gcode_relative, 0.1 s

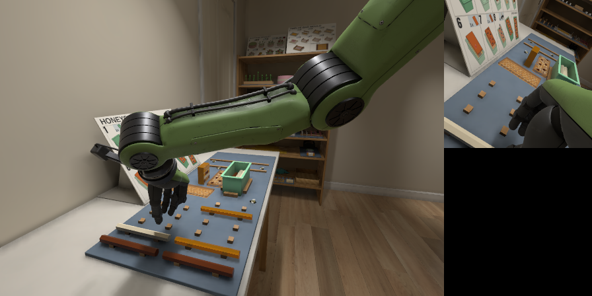R 380 -571 74, 12 -10 -99, -62 -78 0, 21, tips 15 29 125, 24 65 126, 7 65 125, -10 40 66. Base. Camera 422 -135 330, -38 -89 -25, -92 39 -1

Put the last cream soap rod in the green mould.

G91 G1 X0.8 Y2.0 Z1.0
